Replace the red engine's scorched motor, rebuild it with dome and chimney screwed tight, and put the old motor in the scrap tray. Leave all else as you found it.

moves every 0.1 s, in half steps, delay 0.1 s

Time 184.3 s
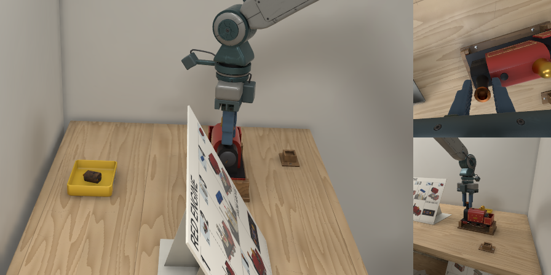C524 R518642565500600500498500600029e589540536

R500500500500378500500
R501500501500380500500
R500500500500380500500
R501500499500380500500
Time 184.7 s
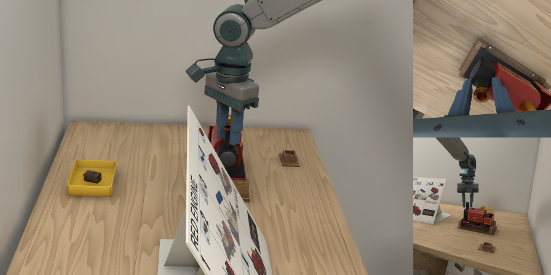C524 R518641565500600500424500565029e592541543

R500500500500378500500
R500500500500386500500
R500498500500426500500
R500500500500470500481
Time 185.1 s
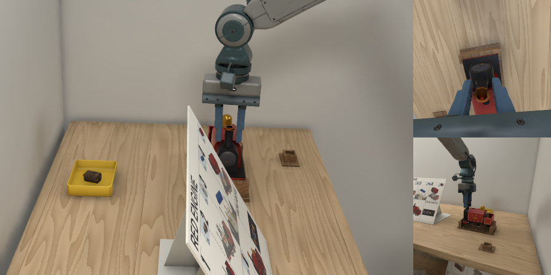C524 R518641565500600501401500490029e595543549

hold
hold
hold
R500500500500508500500
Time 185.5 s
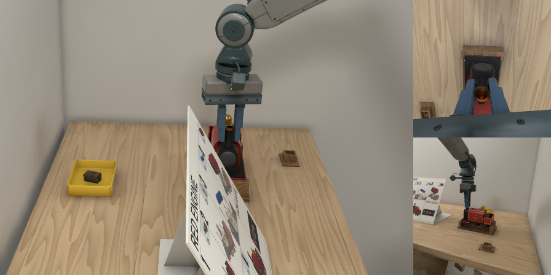C524 R518641565500600501401500484019e595543549

R500502500500550500500
R500502500500596500500
R499502499500622500500
R499502499500628500500
